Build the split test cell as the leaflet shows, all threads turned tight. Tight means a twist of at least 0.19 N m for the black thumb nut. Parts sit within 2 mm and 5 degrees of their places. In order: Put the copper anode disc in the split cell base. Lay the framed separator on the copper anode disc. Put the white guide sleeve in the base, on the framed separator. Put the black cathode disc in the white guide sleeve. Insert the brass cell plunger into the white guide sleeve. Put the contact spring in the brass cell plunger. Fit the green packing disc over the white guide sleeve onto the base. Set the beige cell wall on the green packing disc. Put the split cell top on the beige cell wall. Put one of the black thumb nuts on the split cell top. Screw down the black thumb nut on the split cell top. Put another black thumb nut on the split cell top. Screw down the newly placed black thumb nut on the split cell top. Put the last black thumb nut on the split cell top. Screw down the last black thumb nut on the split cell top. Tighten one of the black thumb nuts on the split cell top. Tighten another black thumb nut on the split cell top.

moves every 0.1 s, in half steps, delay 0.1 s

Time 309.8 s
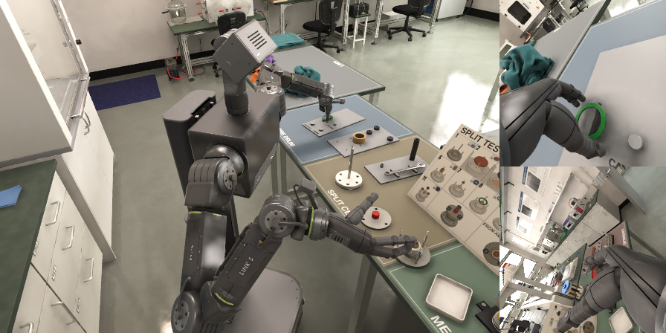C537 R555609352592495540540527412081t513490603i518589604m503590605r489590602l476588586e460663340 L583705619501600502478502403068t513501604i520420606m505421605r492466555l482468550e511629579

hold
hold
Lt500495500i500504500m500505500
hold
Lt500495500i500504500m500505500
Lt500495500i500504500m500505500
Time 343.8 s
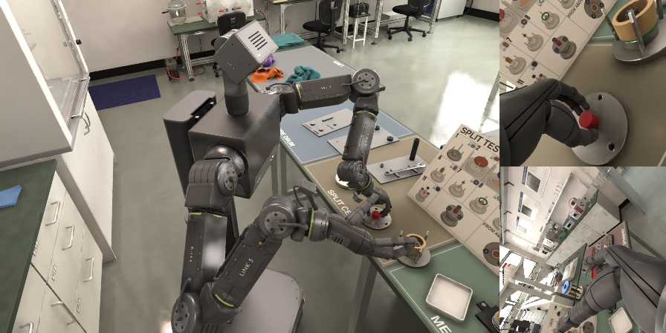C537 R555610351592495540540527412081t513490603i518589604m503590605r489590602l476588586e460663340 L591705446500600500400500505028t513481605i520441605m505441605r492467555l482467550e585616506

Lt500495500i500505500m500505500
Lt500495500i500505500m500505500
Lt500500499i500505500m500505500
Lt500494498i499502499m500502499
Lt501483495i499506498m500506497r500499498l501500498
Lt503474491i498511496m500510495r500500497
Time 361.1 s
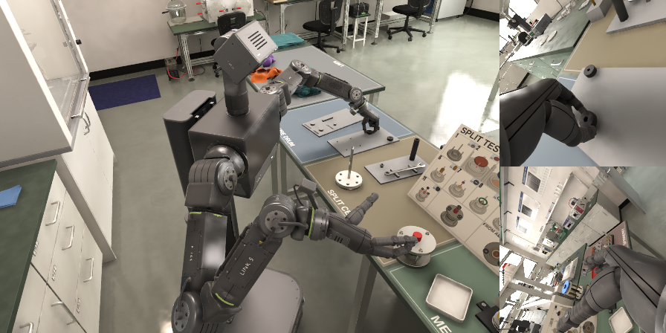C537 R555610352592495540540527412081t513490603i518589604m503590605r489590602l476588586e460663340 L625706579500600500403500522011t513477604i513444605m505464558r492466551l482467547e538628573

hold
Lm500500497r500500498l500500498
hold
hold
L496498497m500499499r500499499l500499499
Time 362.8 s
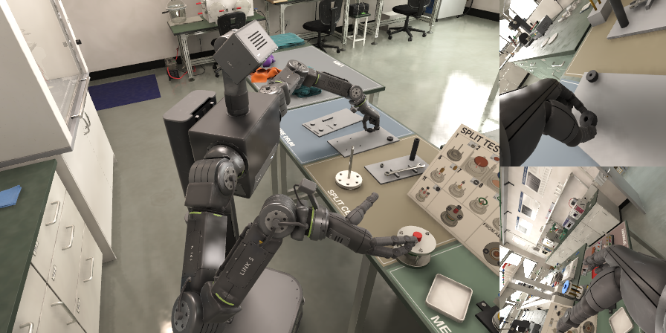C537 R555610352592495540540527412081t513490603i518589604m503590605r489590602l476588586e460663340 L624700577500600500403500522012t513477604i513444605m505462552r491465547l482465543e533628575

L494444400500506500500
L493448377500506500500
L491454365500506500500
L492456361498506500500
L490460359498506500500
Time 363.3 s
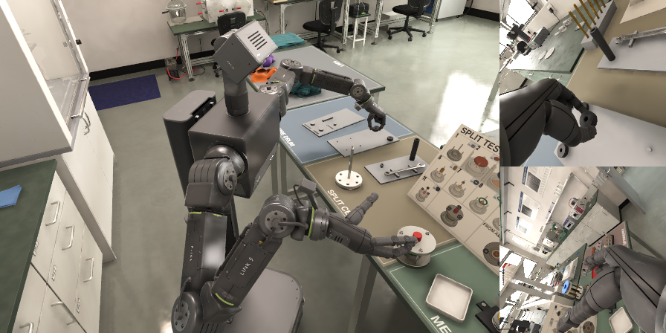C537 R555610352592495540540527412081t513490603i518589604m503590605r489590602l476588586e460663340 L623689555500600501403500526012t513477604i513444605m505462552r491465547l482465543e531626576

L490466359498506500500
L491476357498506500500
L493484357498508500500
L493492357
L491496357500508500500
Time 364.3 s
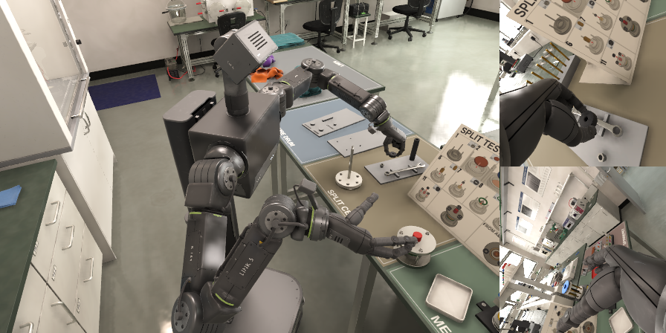C537 R555610352592495540540527412081t513490603i518589604m503590605r489590602l476588586e460663340 L620684495500600500406500535012t513477604i513444605m505462552r491465547l482465543e557624562

L492498359
L493498357500506500500
L491498357500506500500
L491498357498508500500e574498392
L490498359498508500500e565498387
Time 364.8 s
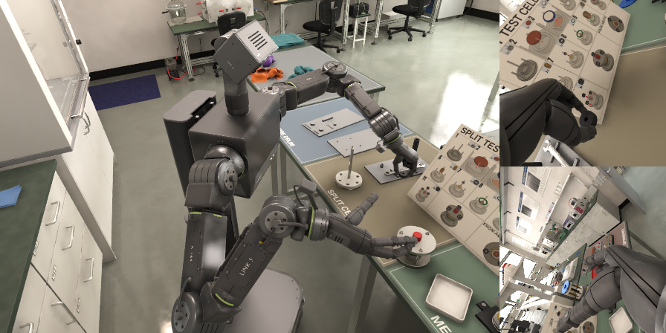C537 R555610352592495540540527412081t513490603i518589604m503590605r489590602l476588586e460663340 L619684468500600501408500539012t513477604i513444605m505462552r491465547l482465543e571623547

L490498359e558498380
L490498359500506498500e552500377
L490498359498506498500
L490498359498508498500
L492498361498506500500
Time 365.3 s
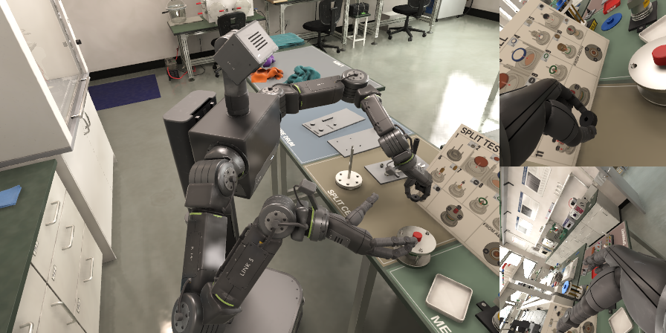C537 R555610351592495540540528412081t513490603i518589604m503590605r489590602l476588586e460663340 L617684436500600500410500543012t513477604i513444605m505462552r491465547l482465543e584623517

L493498369498506500500e512508372
L493498394
L494498422498504498500
L496498459
L499498484
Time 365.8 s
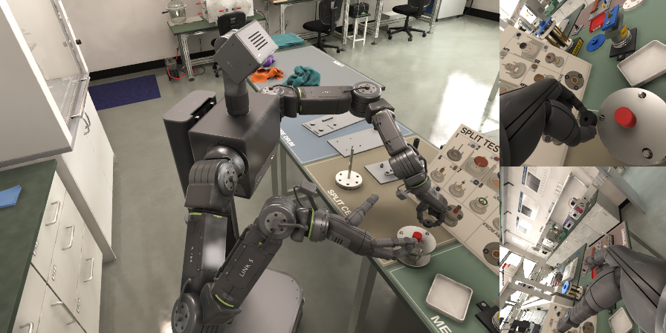C537 R555610351592495540540528412081t513490603i518589604m503590605r489590602l476588586e460663340 L616684412500600500411500546012t513477604i513444605m505462552r491465547l482465543e585625497

Lt502490498r500499499
hold
hold
hold
hold
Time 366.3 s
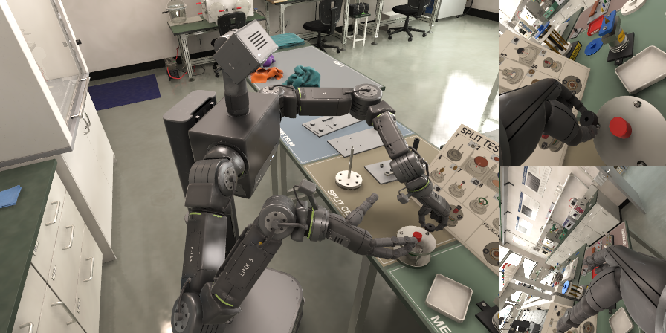C537 R555610351592495540540527412081t513490603i518589604m503590605r489590602l476588586e460663340 L616683411501600500412501547012t514477604i513444605m505462552r491464547l482465543e585625496

hold
L499498506
hold
L499498506
hold
L499500504
hold
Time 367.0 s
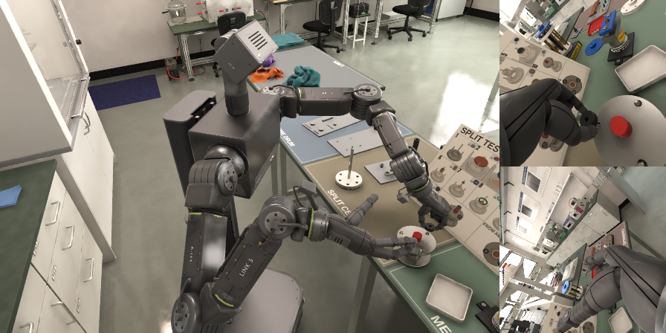C537 R555610351592495540540528412081t513490603i518589604m503590605r489590602l476588586e460663340 L616684411501600500412501547012t514477604i513444605m505462552r491464547l482465543e585625497

hold
L499500504
L501502504
L501506506
L501508506
L499510506
L499512504
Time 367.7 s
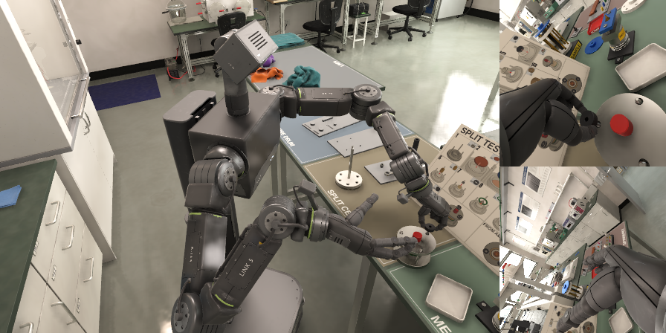C537 R555610351592495540540527412081t513490603i518589604m503590605r489590602l476588586e460663340 L617685412501600500412501547012t514477604i513444605m505462552r491464547l482465543e585626497

L500512502t499489498
L500512502
L498512502
L497510504
L500510502t502489497
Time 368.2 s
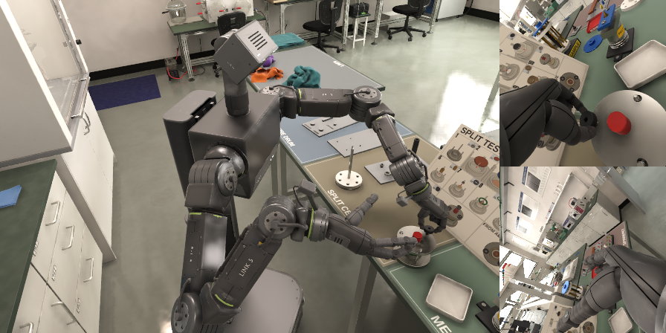C537 R555610351592495540540527412081t513490603i518589604m503590605r489590602l476588586e460663340 L616688412501600500412501547012t512477605i513445605m505462552r491464547l482465543e585627497

hold
hold
L499498504
hold
hold
hold
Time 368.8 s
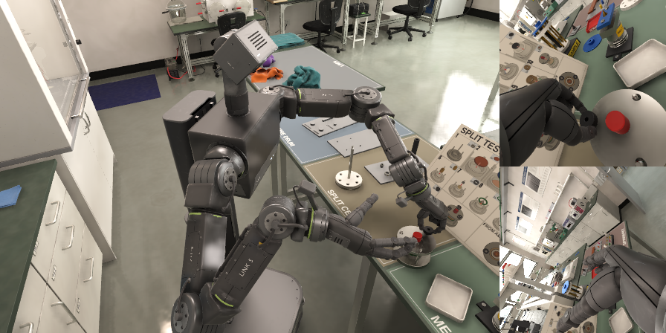C537 R555610351592495540540528412081t513490603i518589604m503590605r489590602l476588586e460663340 L617688412501600500412501547012t513478604i513445605m505462552r491464547l482465543e585627497

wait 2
Lt501491498i501508498m500500501r500500501l500500501
Lt500503500i500497500m500500502
Lt500505500i500495500r500501502l500501502
Lm500500502
L500500502t501502500i499498500r500501502
Lm500500502l501500501
Lt502499500i499501500
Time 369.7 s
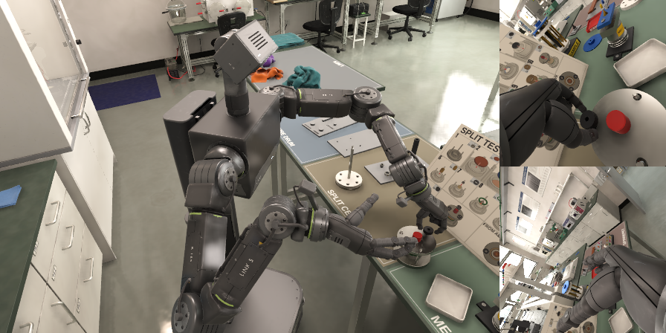C537 R555610351592495540540527412081t513490603i518589604m503590605r489590602l476588586e460663340 L617688412501600500412501547019t513482604i513440605m505462556r492466550l482466545e585627497

Lt501495499i500505499r500500501
Lt500489498i501511498m500500501l500500501
Lt500484497i502516497
Lt497485497i502514497r500500501
Lm500500501
Lt497485496i503514495
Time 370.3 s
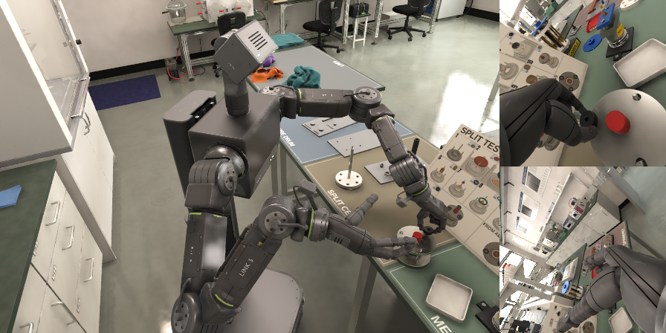C537 R555610351592495540540527412081t513490603i518589604m503590605r489590602l476588586e460663340 L617688412501600500412501547012t513478604i513445605m505462557r492466551l482466546e585627497

Lt497485496i504514495
Lt497484496i504515495
Lt498483497i504515496
Lt499482497l501500501
Lt501482497i501516495
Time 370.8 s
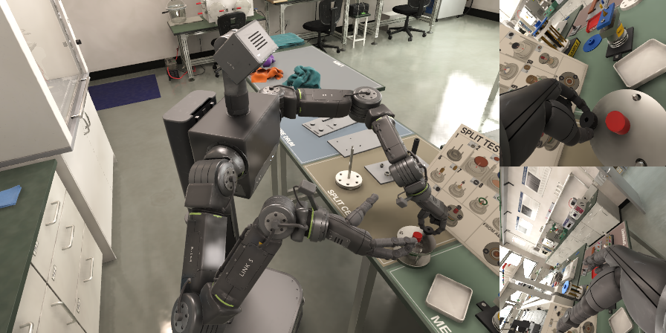C537 R555610351592495540540528412081t513490603i518589604m503590605r489590602l476588586e460663340 L617688412501600500412501547009t506476605i520447605m505462558r492466551l482466546e585627497

Lt503482497
Lt497497500i503503500
Lt496501500i503499500
Lt495502500i502497500
Lt499504500i500496500
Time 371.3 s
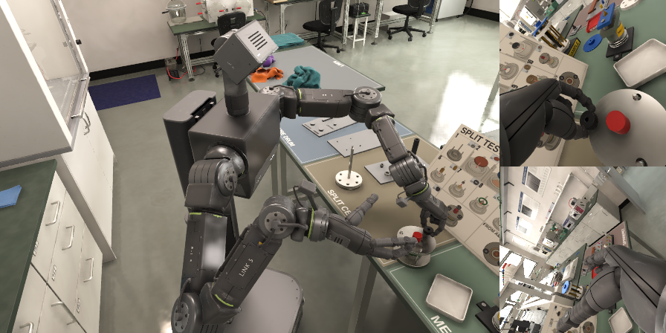C537 R555610351592495540540527412081t513490603i518589604m503590605r489590602l476588586e460663340 L617688412501600500412501547005t499473605i528449605m505462558r492465551l482466547e585627497

Lt506507500i494493500
Lt513507500i488493500
Lt515506500i486495500
Lt510500499i490500499
Lt505492498i496508498
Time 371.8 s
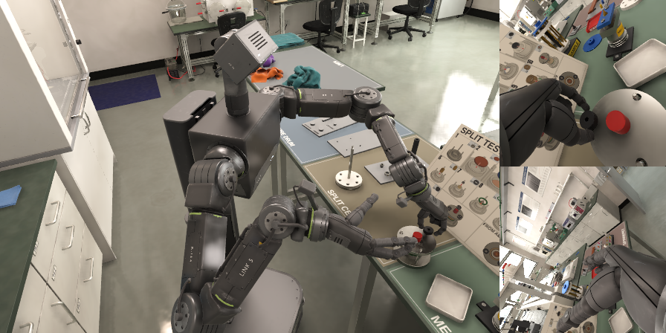C537 R555610351592495540540527412081t513490603i518589604m503590605r489590602l476588586e460663340 L617688412501600500412501547018t511481605i515441605m505462558r492465551l482466547e585627497

Lt502486497i501515497
Lt501484497i502515497
Lt498486497
Lt497486496i503514496
Lt497485496i504514495
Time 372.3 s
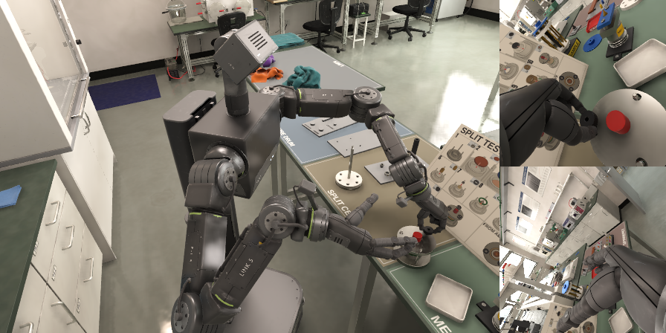C537 R555610351592495540540527412081t513490603i518589604m503590605r489590602l476588586e460663340 L617688412501600500412501547012t513478605i513445605m505462558r492465551l482466547e585627497

Lt497484496i504514495
Lt498483496i503515495
Lt499482497i502515496
Li502515496
Lt502482497i500515495
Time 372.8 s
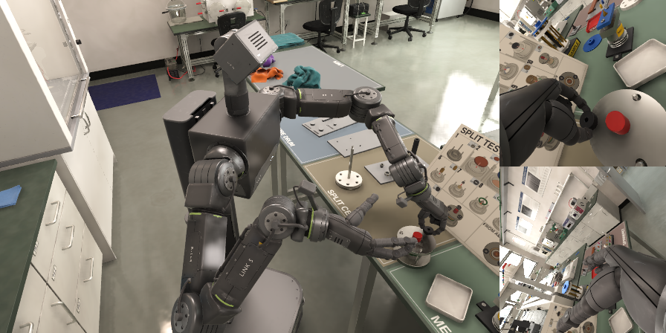C537 R555610351592495540540527412081t513490603i518589604m503590605r489590602l476588586e460663340 L617688412501600500412501547008t504475605i521447605m505462558r492465551l482466547e585627497

Li498515495
Lt496499500i503501500
Lt495502500i503498500
Lt497504500i502496500
Lt503506500i497494500
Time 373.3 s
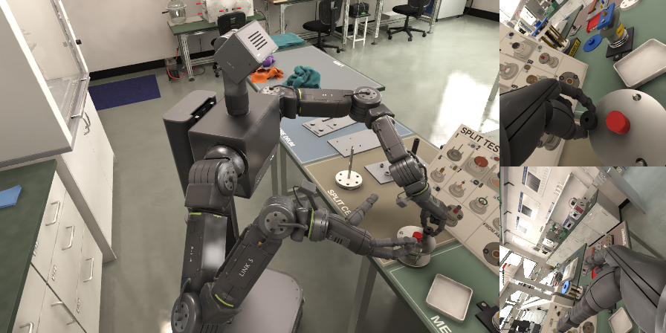C537 R555610351592495540540528412081t513490603i518589604m503590605r489590602l476588586e460663340 L617688412501600500412501547005t498473604i528449605m505462558r492465551l482466547e585627497

Lt510508500i490492500
Lt515507500i486494500
Lt512503500i488498500
Lt507496499i494505499
Lt503488498i500512498
